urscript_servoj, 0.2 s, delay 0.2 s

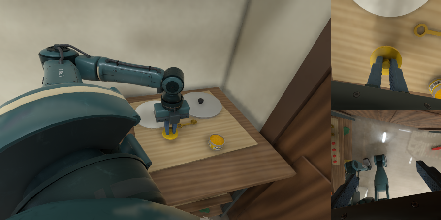R joints 103 62 -76 125 111 -107 66, 338 -238 251, 0 0 -100, 1 -100 0, 110. L joints 94 91 -104 130 83 -83 108, 305 366 68, -1 1 -100, 93 -37 -1, 14. Torso joints 347. Base. Head 55 40. Camera 77 70 484, 43 63 -65, 82 -57 0
servoj([1.8060, 1.0742, -1.3299, 2.1738, 1.9288, -1.8715, 1.1597]) # right
rq_move(0) # right
servoj([1.6481, 1.5816, -1.8223, 2.2728, 1.4535, -1.4529, 1.8876]) # left
rq_move(223) # left
set_torso([0.347])
set_base([0.000, 0.000, 0.0000])
set_head([0.9668, 0.7040])

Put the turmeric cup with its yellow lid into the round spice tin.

servoj([1.8071, 1.0736, -1.3296, 2.1728, 1.9300, -1.8723, 1.1596]) # right
servoj([1.7324, 1.2279, -1.8438, 2.0718, 1.5591, -1.4470, 2.0262]) # left
rq_move(255) # left
